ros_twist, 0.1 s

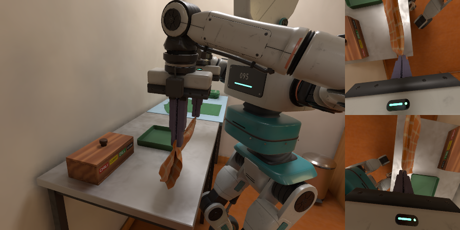R 333 10 199, 6 8 -99, 82 -58 0, 2. L 469 203 199, -5 -9 -99, -82 57 -1, 2. Base. Camera 612 589 396, -30 -90 -31, -95 30 4

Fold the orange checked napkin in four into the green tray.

right_twist: {linear: {x: 0.205, y: -0.145, z: 0.041}, angular: {x: 0.00, y: 0.00, z: 0.00}}
right_gripper: {position: 0.003}
left_twist: {linear: {x: 0.208, y: -0.144, z: 0.042}, angular: {x: 0.00, y: 0.00, z: 0.00}}
left_gripper: {position: 0.004}
cmd_vel: {linear: {x: 0.000, y: 0.000}, angular: {z: 0.00}}
